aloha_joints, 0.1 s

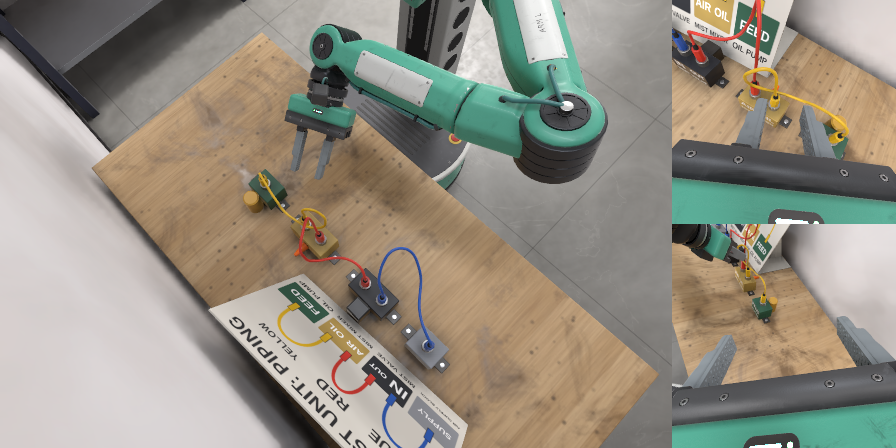R joints 54 39 -25 139 -110 82 -3, 478 -98 1181, 53 70 -48, 84 -37 39, 110. L joints 104 49 -108 134 -138 96 -70, 555 251 1038, 72 32 -62, 41 -91 1, 36. Torso joints 621. Base. Camera 734 588 1797, -18 -28 -94, -72 69 -7
[1.817, 0.862, -1.889, 2.340, -2.405, 1.673, -1.214, 0.33, 0.944, 0.674, -0.429, 2.419, -1.917, 1.433, -0.046, 1.00, 0.621, 0.000, 0.000, 0.000]

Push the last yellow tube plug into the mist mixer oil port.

[1.909, 0.939, -1.820, 2.342, -2.231, 1.559, -1.411, 0.33, 0.944, 0.674, -0.430, 2.418, -1.917, 1.433, -0.046, 1.00, 0.621, 0.000, 0.000, 0.000]
